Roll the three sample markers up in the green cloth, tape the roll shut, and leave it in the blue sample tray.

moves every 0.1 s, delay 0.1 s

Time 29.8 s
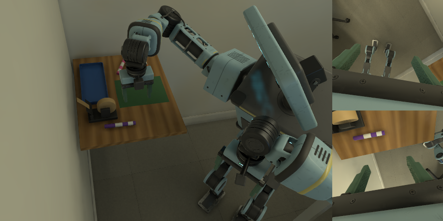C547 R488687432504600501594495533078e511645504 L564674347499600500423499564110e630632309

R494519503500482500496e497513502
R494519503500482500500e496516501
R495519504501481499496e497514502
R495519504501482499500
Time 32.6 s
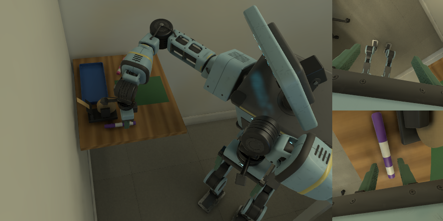C547 R477734440498599510476489596042e508660503 L564674347499600500423500564110e630632309

R500507501
R500503501500500501500
hold
hold
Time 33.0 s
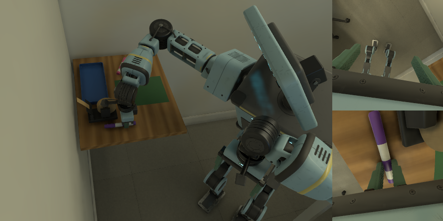C547 R477738441497599510476490597017e507660503 L564674347500600500423500564110e630632309

R500501500
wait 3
R501478498500500500505
R502457497500501500500
R506456500499508500500
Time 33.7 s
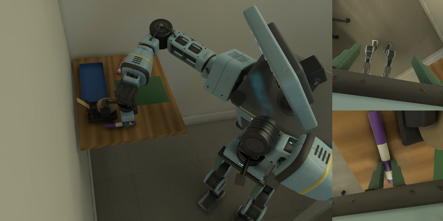C547 R477737441498599510476490597017e508659504 L564674347500600500423500564110e630632309

R511468506499515499500
R515473511499518499500
R518473514499519500500
R520472516498519500500
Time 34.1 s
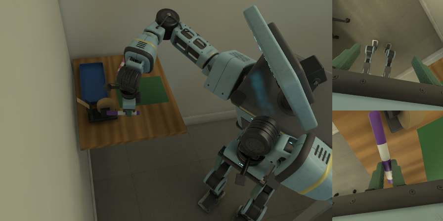C547 R481718442499600509494491599017e513648506 L564674347500600500423500564110e630632309

R520474518498518500500
R520476520499518500500
R520479522499518499500
R519483526498519499500
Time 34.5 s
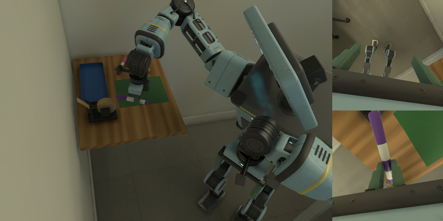C547 R489707450501600507522493597017e526634512 L564674347500600500423499564110e630632309

R518489530498519500500
R513498532499518500500
R508507533499518500500
R502515532499518500500
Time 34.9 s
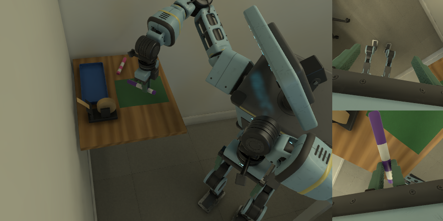C547 R497702463502600504548495588017e543627518 L564674347499600500423499564110e630632309

R499520530500518501500
R496524528500518501500
R494526525499518501500
R493527524499518501500
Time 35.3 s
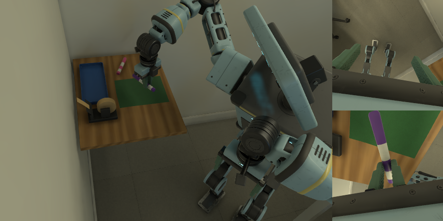C547 R497709474503600503568496573017e551626521 L564674347499600500423499564110e630632309

R492528522500518501500
R492529520500518501500
R493530519500518501500
R494527516500519502500
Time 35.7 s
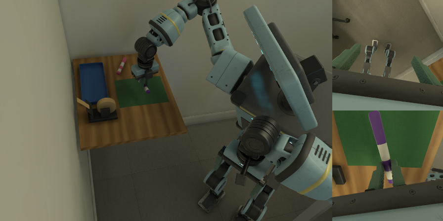C547 R493722485502600500587498549017e549628522 L564674347499600500423499564110e630632309

R495523511500518502500
R497521505500510501500
R499520501500503500500
R500515500
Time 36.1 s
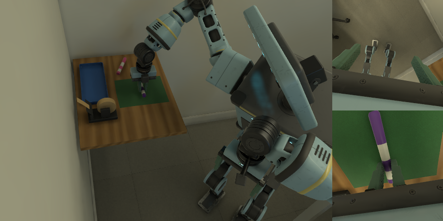C547 R491733491500600500596500528017e544631521 L564674347499600500423499564110e630632309

R500508500500500500510
R500503500500500500507
R500502500
hold
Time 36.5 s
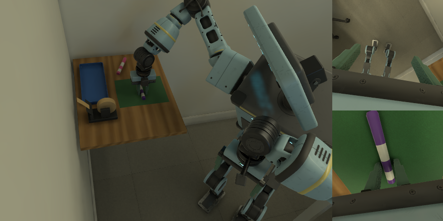C547 R491738491500600500596500527024e542632521 L564674347499600500423499564110e630632309

hold
hold
R500489500
R500479503500500500505
R501480518500499500500
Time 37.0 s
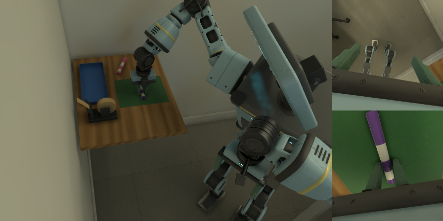C547 R491737491500600500596500527024e543632521 L564674347500600500423500564110e630632309

R502488536500499500504
R502493549
R502495554499499500505
R502498556
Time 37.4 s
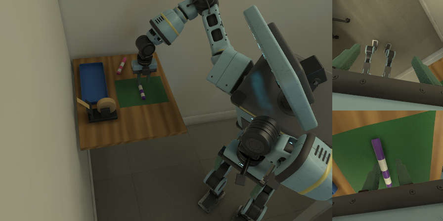C547 R491730501500600500596500528033e552630523 L564674347499600500423499564110e630632309

R502501556500499500504
R502503556
R502505554501499500500
R501507547501498500500
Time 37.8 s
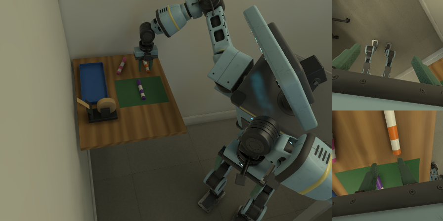C547 R492729529500600499596501530042e559635528 L564674347499600500423499564110e630632309

R501507537
R501504521
R500501506500500500500
hold
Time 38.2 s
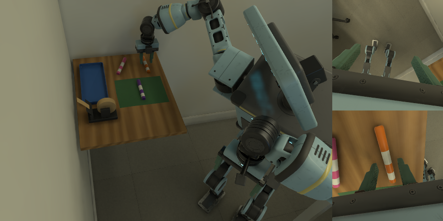C547 R492732545500600500595500531042e559641530 L564674347499600500423499564110e630632309

hold
R499506501
R499511502501500500500
R499512501
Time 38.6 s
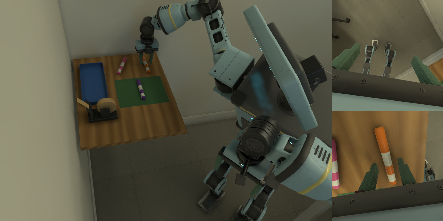C547 R492733545500600500595500531042e559641531 L564674347499600500423499564110e630632309

R500510500500500500471
R500507500
R500504500
hold
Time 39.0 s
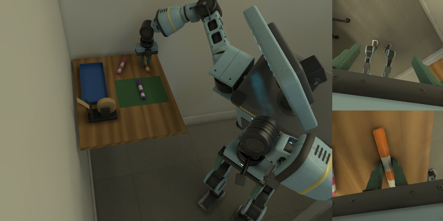C547 R491737545500600500595500531017e557643531 L564674347499600500423500564110e630632309

R500501500
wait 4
R500490500500500500505
R500481497
R497481483
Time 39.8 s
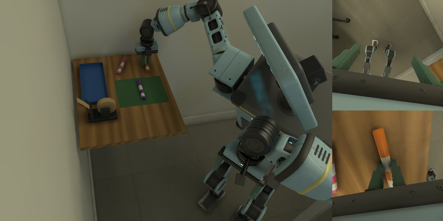C547 R491734545500600500595500531017e558643531 L564674347500600500423500564110e630632309

R492488466500501500500
R489493453
R488495448500501499500
R488497446
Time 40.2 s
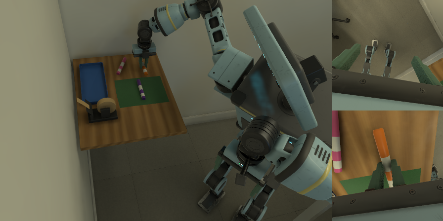C547 R488730529500600500595500530017e557637528 L564674347500600500423500564110e630632309

R488499447500501500500
R488502447
R488505448500501500500
R490507455500501500500
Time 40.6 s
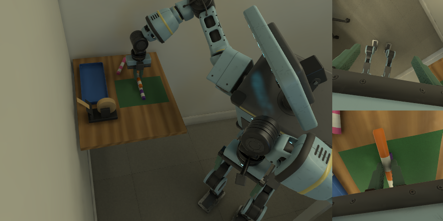C547 R484730506500600501596500529017e548633524 L564674347500600500423500564110e630632309

R492508465500501500506
R496513480
R498517494
R499515500
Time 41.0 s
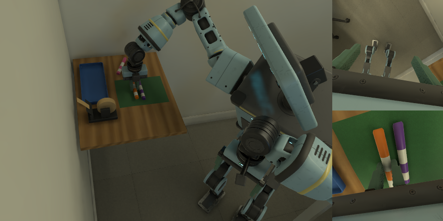C547 R481734493501600501596499528017e539635521 L564674347500600500423500564110e630632309

R500509501500500501510
R500503500500500501507
R501501500
hold
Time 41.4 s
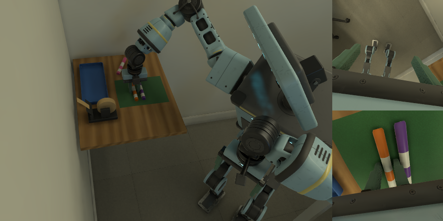C547 R481738493500600500596500528024e537636521 L564674347499600500423499564110e630632309

hold
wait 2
R500489501
R499479503500501499505
R494480515500505500500
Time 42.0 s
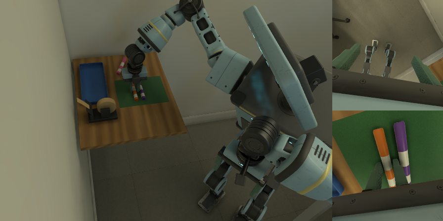C547 R481735493500600501596500528024e538636521 L564674347500600500423500564110e630632309

R487487529499510500509
R482492540499512500500
R480495544500512500505
R480497544500511500500
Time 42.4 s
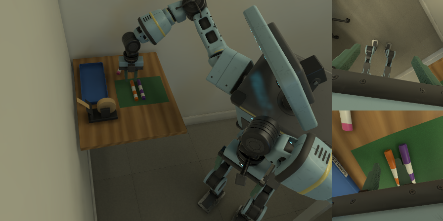C547 R475730507500600500599500514038e541635522 L564674347499600500423499564110e630632309

R479499544500511500504
R479502546500512500500
R480504545501512500500
R482506539501512500500
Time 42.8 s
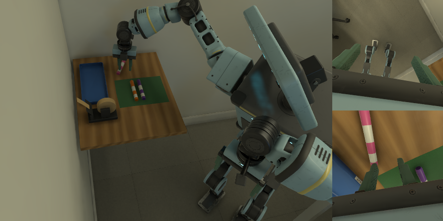C547 R466729524500600499600500498042e537641523 L564674347499600500423499564110e630632309

R486506530501511500500
R492503517500507500500
hold
R500500500
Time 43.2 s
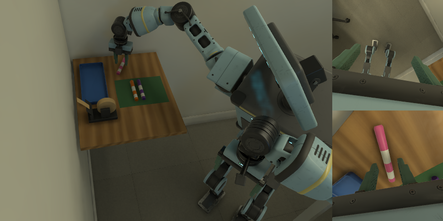C547 R460731537501600500599499483042e531648522 L564674347499600500423499564110e630632309

hold
R500501500
R500507502
R499514504501500501500
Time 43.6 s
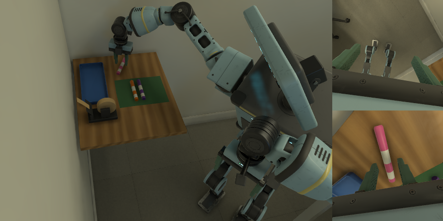C547 R460732537500600500599500483042e531648522 L564674347500600500423500564110e630632309

R499514503
R500511501500500500471
R500507500
R500504500
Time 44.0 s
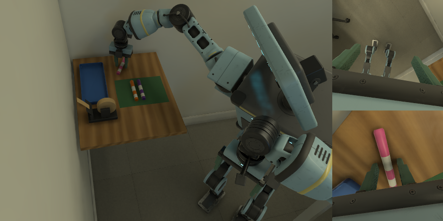C547 R460737538500600500599500483032e529650522 L564674347499600500423499564110e630632309

hold
hold
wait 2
R500490500500500500505
R501480498500499500500
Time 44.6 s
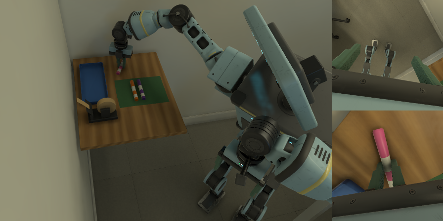C547 R460737538500600500599500483017e529651522 L564674347500600500423500564110e630632309

R505481484500495500500
R508488468500491500500
R510493458500488500500
R512495453500488500500
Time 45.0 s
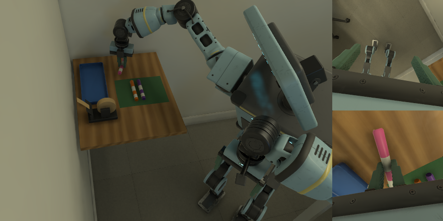C547 R463730529500600501600500493017e533645522 L564674347500600500423500564110e630632309

R513497451500488500500
R512499451500488500500
R512503451500489499500
R512505452500489499500
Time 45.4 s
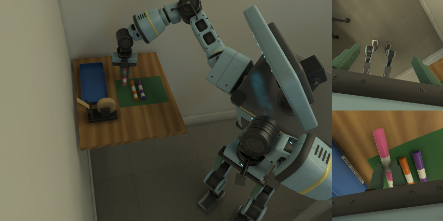C547 R468730507499600501599500511017e536639521 L564674347500600500423500564110e630632309

R510506458499488500500
R508508468499489500506
R504513482500494500500
R501518494500498500500
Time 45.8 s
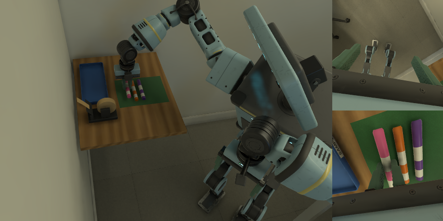C547 R473732492500600501597500526017e534638520 L564674347500600500423500564110e630632309

R500515500
R500509501500500500510
R500503500500500500507
R500501500
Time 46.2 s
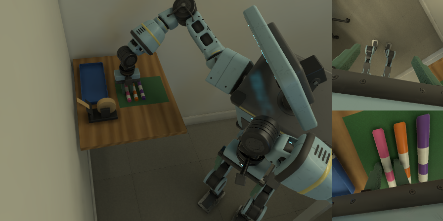C547 R473738491500600501596500527026e531640519 L564674347499600500423500564110e630632309

hold
hold
hold
hold
R499499500 L500498500e497504499
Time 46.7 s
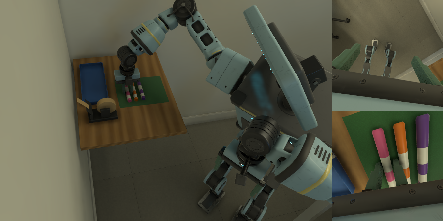C547 R473738491500600501596500528024e531640519 L564674347499600500423499564110e630632309

R499492500e499489499 L500491501e493510496
R499483500e499479498 L500482501e491508497
R500476500500500501500e501474498 L500476500e491502499
R500474500e502475499 L500474500499500500500e492498502
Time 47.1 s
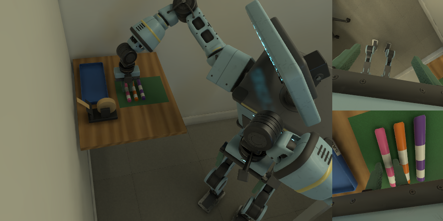C547 R473733491500600500596500528024e531636519 L564668347499600500423499564110e628635308

R500477500e501478500 L500477500e493495502
R500480500e500480501 L500481500e495494502
R500483500e498481500 L499484500e496494501
R500489500e496485500 L499490500501500500500e496498501
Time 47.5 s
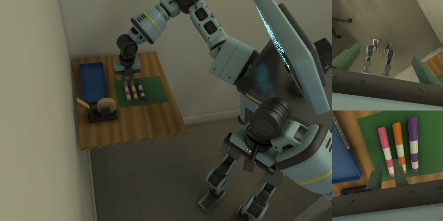C547 R473723491499600500596501528024e531626519 L564658347499600499423500564110e625633309

R500497501500500499500e497493499 L500498499e497504500
hold
L500501500
hold
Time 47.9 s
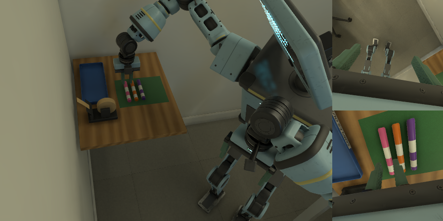C547 R473722491500600500596500528024e530622518 L564657347499600500423499564110e624634309

hold
R493508497
R485517495
R481523494
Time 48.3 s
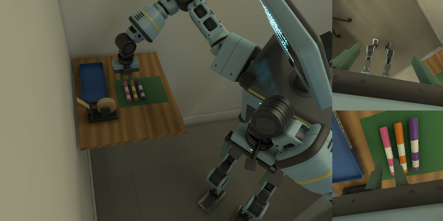C547 R471724490500600500596500528024e529623518 L564657347499600500423499564110e624633309

R481524495
R484523496500501501500
R488520497
R494516499
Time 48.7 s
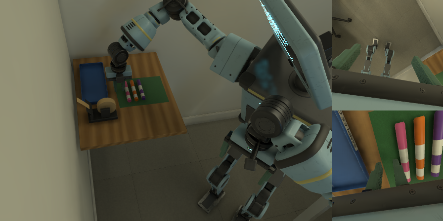C547 R464733488500600500596500527024e521632515 L564657347499600500423499564110e624633309

R498513500
R500509500
R499504500
hold
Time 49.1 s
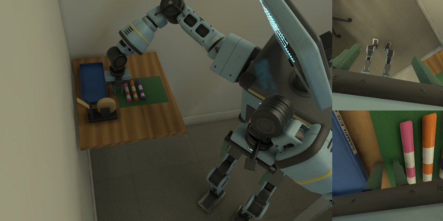C547 R463739488500600500596500526024e518636514 L564657347499600500423499564110e624633309

R500503500500500500476
hold
hold
hold
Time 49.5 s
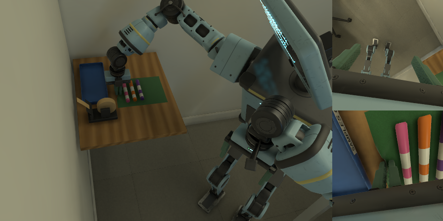C547 R463739488500600500596500526007e518636514 L564657347499600500423499564110e624633309

hold
hold
hold
hold
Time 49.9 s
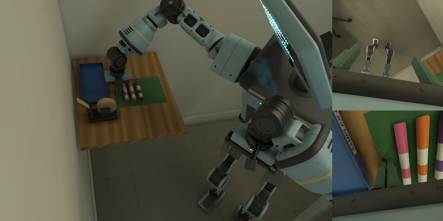C547 R463739488500600500596500526002e518636514 L564657347499600500423499564110e624633309

hold
R502493500
R506484502500500501500
R515480505498500506500
R523482506497500512500
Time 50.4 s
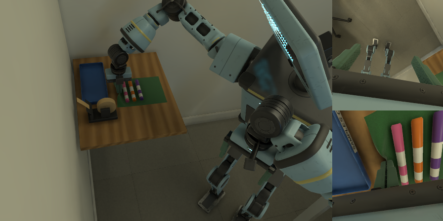C547 R464736488499600500596501527002e520633515 L564657347499600500423499564110e624633309

R527487507497500514500
R526493507496500514500
R522498507496500513500
R520500506497500512500e520486505
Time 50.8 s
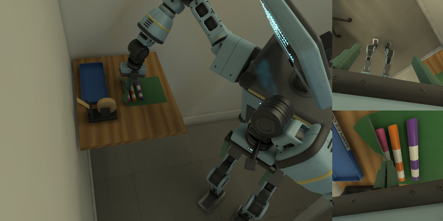C547 R474730491480598495594520526002e532619518 L564657347499600500423499564110e624633309

R517502504497500511500e523499514
R513503502497500510500
R511505502497500510500
R509505503498500510500
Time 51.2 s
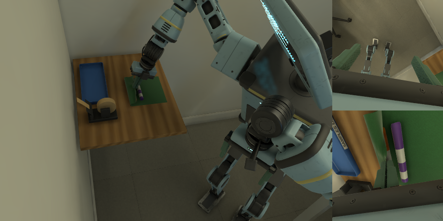C547 R482730493463592490589539525002e542618523 L564657347499600500423499564110e624633309

R508504502498500508500
R507503502
R505502501500500501516
hold
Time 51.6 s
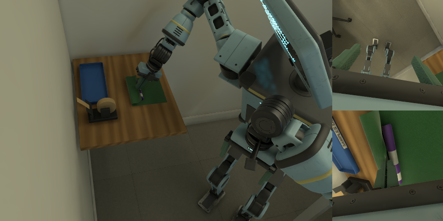C547 R486732494454588488585547523002e553626531 L564657347499600500423499564110e624633309

R500501501
R500500501
hold
R501498500
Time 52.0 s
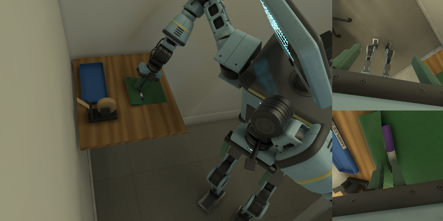C547 R486732494454588488585548524018e554627532 L564657347499600500423499564110e624633309

R502495501501500498503
R504491502501500494500
R506489502502500491506
R506489501503500491500
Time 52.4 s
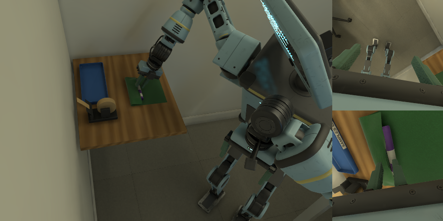C547 R487729495459591489587542524024e552621529 L564656347499600500423499564110e624633309

R512492502503499490500
R525499506503500488500
R536505510503500486500e477475466
R540508511504500485500e483485475
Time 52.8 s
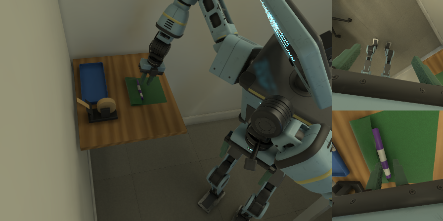C547 R495727497475597494593526526024e541605515 L564657347499600500423499564110e624633309

R539507510504500486500e493494489
R541507510503500485500e502500502
R534506508503500487500e504502505
R518503504e502502503
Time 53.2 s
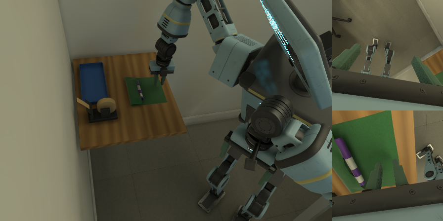C547 R512730502496600499596504527024e538601509 L564656347499600500423499564110e624633309

Re501501501
R500500500
hold
R499505500
R498515500
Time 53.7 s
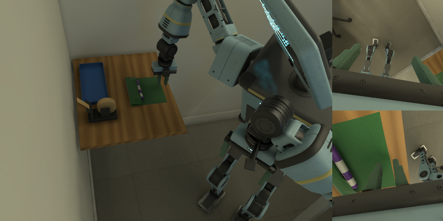C547 R515731502499600500596500527024e538602509 L564657347499600500423499564110e624633309

R497521500
R498517500e485514501
R499511500e495510505
R500505500500500500500e501507506
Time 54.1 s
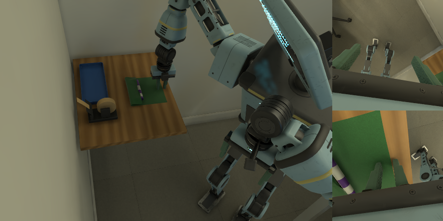C547 R514738502500600500596500527024e530607508 L564657347499600500423499564110e624633309

R500505501500500499476e502506506
hold
hold
hold
